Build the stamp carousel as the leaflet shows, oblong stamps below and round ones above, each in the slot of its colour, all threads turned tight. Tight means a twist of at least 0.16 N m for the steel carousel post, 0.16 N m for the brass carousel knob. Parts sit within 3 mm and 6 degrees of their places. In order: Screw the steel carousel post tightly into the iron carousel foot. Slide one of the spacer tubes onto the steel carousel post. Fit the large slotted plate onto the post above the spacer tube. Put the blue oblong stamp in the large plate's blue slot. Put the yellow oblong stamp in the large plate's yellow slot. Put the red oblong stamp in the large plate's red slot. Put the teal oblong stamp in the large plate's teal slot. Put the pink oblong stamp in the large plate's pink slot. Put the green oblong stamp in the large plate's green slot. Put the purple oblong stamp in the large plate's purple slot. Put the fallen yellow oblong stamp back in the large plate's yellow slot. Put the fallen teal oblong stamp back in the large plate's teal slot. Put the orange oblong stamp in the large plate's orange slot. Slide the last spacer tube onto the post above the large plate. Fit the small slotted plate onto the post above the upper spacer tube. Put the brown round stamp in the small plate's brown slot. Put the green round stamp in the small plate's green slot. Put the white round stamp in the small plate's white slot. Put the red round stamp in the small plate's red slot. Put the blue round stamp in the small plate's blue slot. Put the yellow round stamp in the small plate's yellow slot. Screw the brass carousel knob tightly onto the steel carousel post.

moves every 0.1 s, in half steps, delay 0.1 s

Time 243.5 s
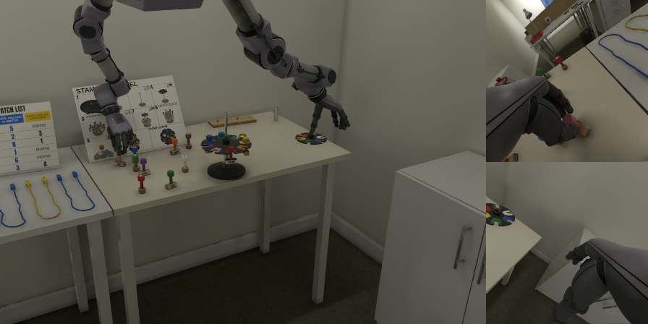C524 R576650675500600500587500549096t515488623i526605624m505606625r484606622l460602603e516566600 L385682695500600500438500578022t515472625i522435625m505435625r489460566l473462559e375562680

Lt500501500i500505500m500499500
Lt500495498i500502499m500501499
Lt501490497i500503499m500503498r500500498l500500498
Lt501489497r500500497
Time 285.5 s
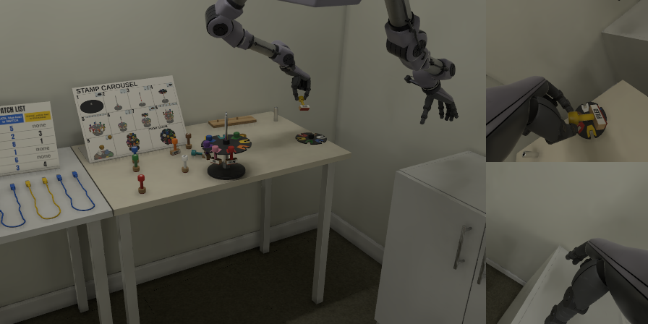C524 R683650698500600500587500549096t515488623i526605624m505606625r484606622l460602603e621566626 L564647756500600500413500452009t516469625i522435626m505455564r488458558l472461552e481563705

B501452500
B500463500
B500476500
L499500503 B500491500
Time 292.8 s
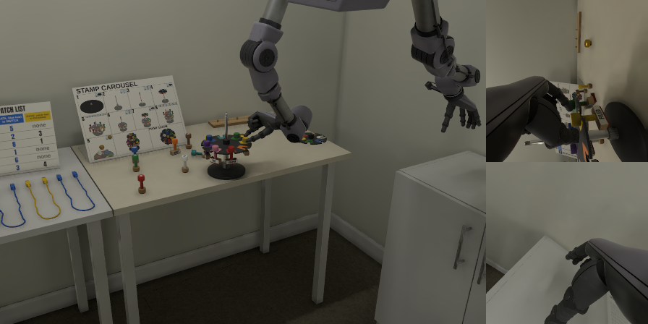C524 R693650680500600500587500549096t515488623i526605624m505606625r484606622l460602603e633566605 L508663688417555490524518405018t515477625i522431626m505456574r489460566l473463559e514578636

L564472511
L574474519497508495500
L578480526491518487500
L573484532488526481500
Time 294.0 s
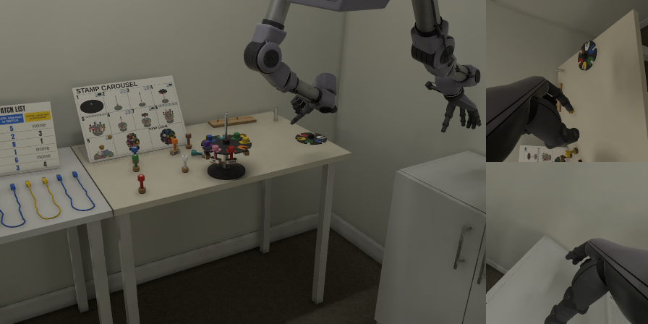C524 R693650680500600500587500549096t515488623i526605624m505606625r484606622l460602603e633566605 L553653707440580510478496403018t515477625i522431626m505456574r489460566l473463559e517579635

L564490537486530478500
L565490539486530478500
L564490537486530478500
L567490538486532478500
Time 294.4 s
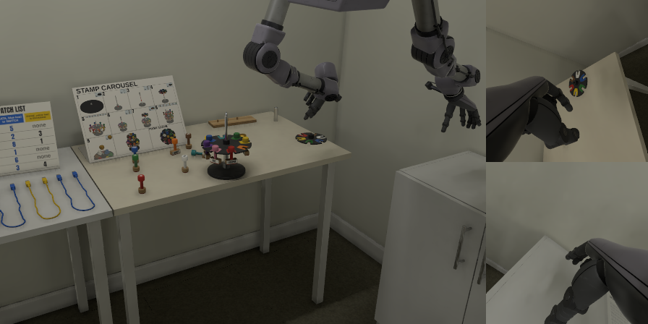C524 R693650680500600500587500549096t515488623i526605624m505606625r484606622l460602603e633566605 L568652715456589513456491411018t515477625i522431626m505456574r489460566l473463559e516580640

L567490538486532478500
L566490536485530476500
L564490537486530478500
L565490539486530478500
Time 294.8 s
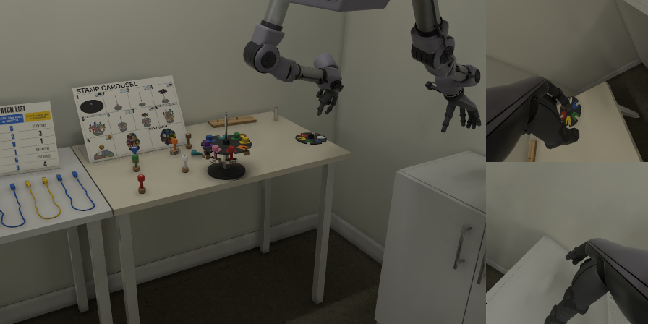C524 R693650680500600500587500549096t515488623i526605624m505606625r484606622l460602603e633566605 L583650723474596511435491424018t515477625i522431626m505456574r489460566l473463559e516582650

L565490539486530478500
L563492538486530478500
L563492538486528478500
L554492532488524481500
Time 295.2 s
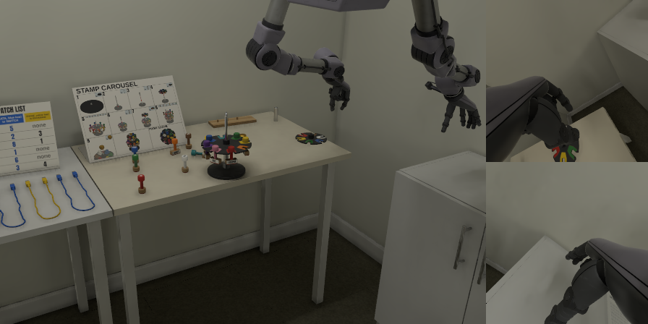C524 R693650680500600500587500549096t515488623i526605624m505606625r484606622l460602603e633566605 L595648730489599506420495440018t515477625i522431626m505456574r489460566l473463559e518582665

L541494524490518485500
L522498512495510492500
hold
hold
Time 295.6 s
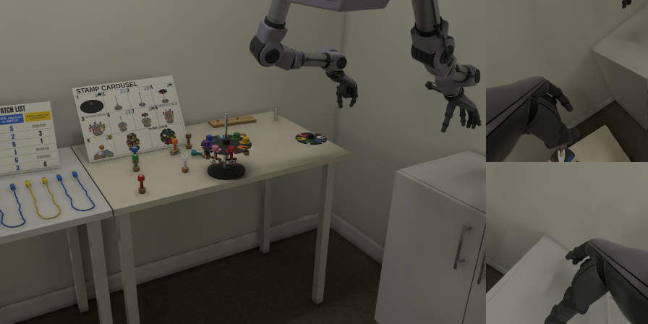C524 R694650681500600500587500549096t515488623i526605624m505606625r484606622l460602603e633566605 L605647735500600501413500451018t515477625i522431626m505456574r489460566l473463559e521581675

hold
B500501500
B498504500
B493509500
B488516500
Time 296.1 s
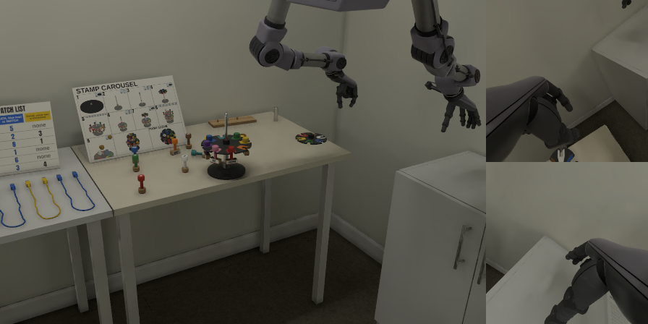C524 R693650681500600500587500549096t515488623i526605624m505606625r484606622l460602603e633566605 L605647735500600500413500451018t515477625i522431626m505456574r489460566l473463559e521581675

B483522500
B478528500
B474534500
B470540500
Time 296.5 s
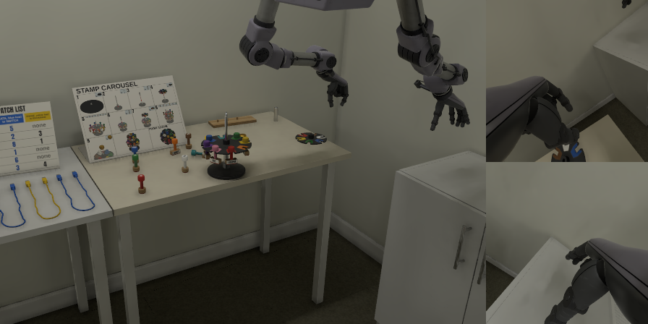C524 R683650685500600500587500549096t515488623i526605624m505606625r484606622l460602603e623566610 L594647740500600500413500451018t515477625i522431626m505456574r489460566l473463559e511581679

B466544500
B463548500
B461551501
B460554501
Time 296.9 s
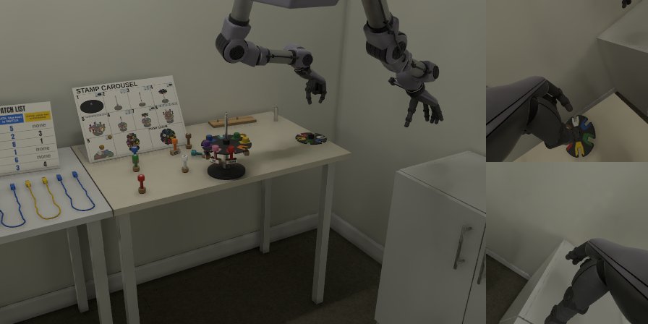C524 R665650693500600500587500549096t515488623i526605624m505606625r484606622l460602603e601566619 L576647748500600501413500451018t515477625i522431626m505456574r489460566l473463559e489581689

B458555500
B457556500
B456558500
B457557500
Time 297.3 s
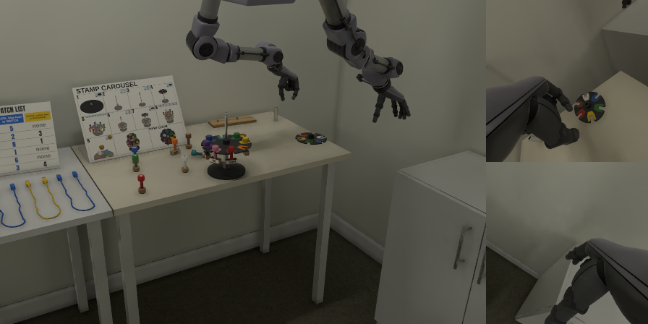C524 R634650706500600500587500549096t515488623i526605624m505606625r484606622l460602603e574566631 L546647761500600500413500451018t515477625i522431626m505456574r489460566l473463559e462581700

B457556500
B459554500
B461551501
B464548501
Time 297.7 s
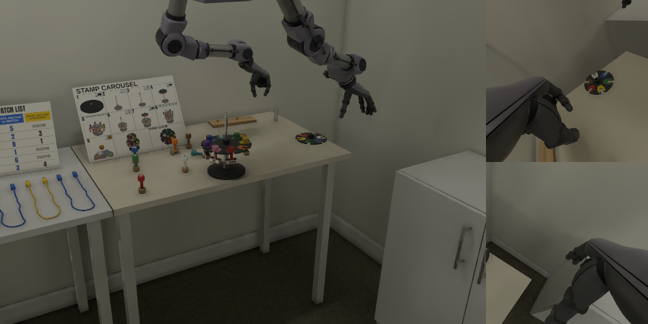C524 R606651718500600500587500549096t515488623i526605624m505606625r484606622l460602603e546566643 L517647773500600500413500451018t515477625i522431626m505456574r489460566l473463559e434581712

B467543500
B471539500
B475534500
B479527500
